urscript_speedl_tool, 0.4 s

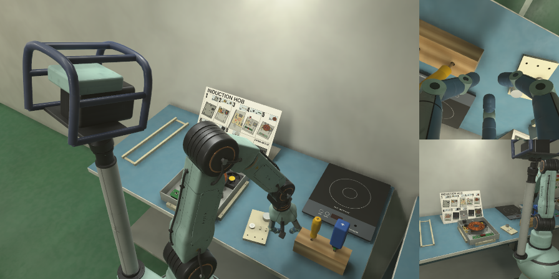R 222 1042 745, 19 97 11, -76 8 64, 29, tips 0 -23 146, 19 11 146, -20 11 146. Base. Camera 1201, -3 64 77, 100 4 0

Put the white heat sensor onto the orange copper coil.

speedl(in_tool([0.000, 0.210, 0.099, -0.12, 0.13, 0.37]), a=5)
rq_move(201)
set_thumb([0.000, 0.000, 0.000])
set_index([0.000, 0.000, 0.000])
set_middle([0.000, 0.000, 0.000])
set_base([0.000, 0.000, 0.000])
